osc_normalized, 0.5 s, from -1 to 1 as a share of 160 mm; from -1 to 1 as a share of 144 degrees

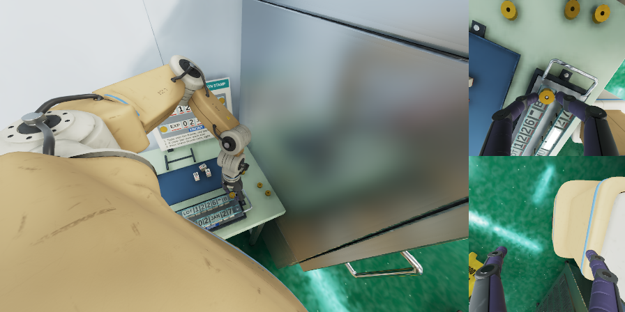R -3 -304 596, 0 0 -100, 0 100 0, 126, tips 0 -74 146, 0 74 147. L 277 261 911, 0 0 -100, 3 -100 0, 27, tips 0 22 145, 0 -21 147. Base. Head 43 50. Camera 69 53 1520, 46 44 -77, 68 -73 0

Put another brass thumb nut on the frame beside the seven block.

[-0.001, -0.002, -0.001, 0.000, 0.000, 0.000, -1.00, 0.000, 0.000, 0.000, 0.000, 0.000, 0.000, 0.167, 0.066, 0.073, 0.000, 0.001, 0.118, 0.52, 0.000, 0.006, 0.006, 0.000, -0.008, -0.001, 0.000, 0.000, 0.000, 0.000, 0.000]
